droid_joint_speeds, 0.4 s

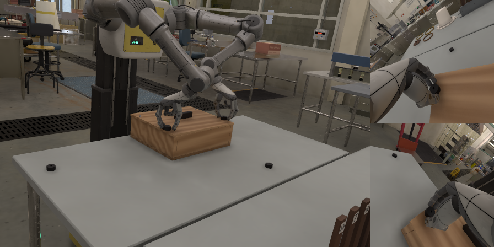R joints 93 30 -126 69 -50 83 9, 553 -160 126, -2 0 -100, -88 -47 2, 31, tips 15 27 134, 25 73 136, 7 74 136, -11 43 71. L joints 81 48 -117 128 32 -83 144, 549 165 126, 2 -1 -100, -88 -47 -2, 31, tips 15 -27 134, 26 -74 136, 7 -74 136, -10 -43 71. Torso joints 795. Base. Camera 1502 -966 529, -69 65 -30, 66 75 10

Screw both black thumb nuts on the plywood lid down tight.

[0.06, -0.06, -0.01, 0.08, -0.21, -0.01, -0.22, 0.93, 0.000, -0.002, -0.002, 0.000, -0.005, -0.002, 0.000, -0.004, -0.002, 0.000, 0.000, 0.000, -0.03, -0.09, 0.15, -0.07, 0.34, -0.22, 0.27, 0.79, -0.001, 0.006, 0.000, 0.000, 0.015, 0.000, 0.000, 0.002, -0.002, 0.000, 0.000, 0.000, 0.001, 0.000, 0.000, 0.000]
